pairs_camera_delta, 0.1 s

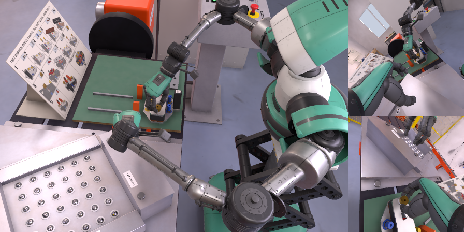R -62 -33 1208, -7 68 73, -72 47 -51, 17, tips 13 28 124, 24 60 126, 7 60 126, -10 40 61, -21 39 55. L -123 58 994, -8 51 85, 1 86 -51, 67, tips 15 -6 125, 24 -88 126, 6 -88 125, -10 -40 66, -21 -39 59. Base. Camera 951, 7 -68 -73

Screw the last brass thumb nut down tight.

R: position x=+0 y=+0 z=+0 rotation rx=-1.7 ry=+16.3 rz=+17.3 grip=-14 thumb thumb_x=+3 thumb_y=+13 thumb_z=-3 index index_x=-2 index_y=-8 index_z=-3 middle middle_x=+0 middle_y=-7 middle_z=-3 ring ring_x=+0 ring_y=+1 ring_z=-3 little little_x=+0 little_y=+0 little_z=-2 | L: position x=+0 y=+0 z=+0 grip=+1 thumb thumb_x=+0 thumb_y=+0 thumb_z=+0 index index_x=+0 index_y=+0 index_z=+0 middle middle_x=+0 middle_y=+0 middle_z=+0 ring ring_x=+0 ring_y=+0 ring_z=+0 little little_x=+0 little_y=+0 little_z=-1 | base forward=+0 left=+0 turn_left=+0.0
